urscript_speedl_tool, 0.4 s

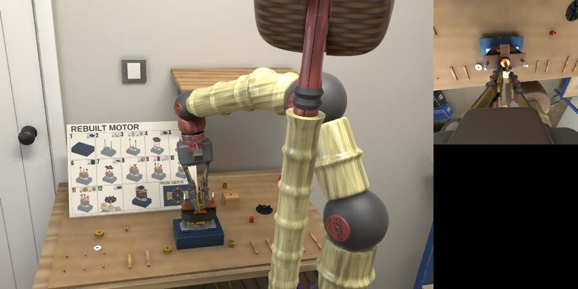R -19 610 1020, 13 99 -10, 97 -11 22, 13. Base. Camera 766, 2 39 92, 100 -5 0

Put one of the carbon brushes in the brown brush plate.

speedl(in_tool([0.008, 0.004, 0.007, 0.23, 0.07, -0.03]), a=5)
rq_move(240)
set_base([0.000, 0.000, 0.000])
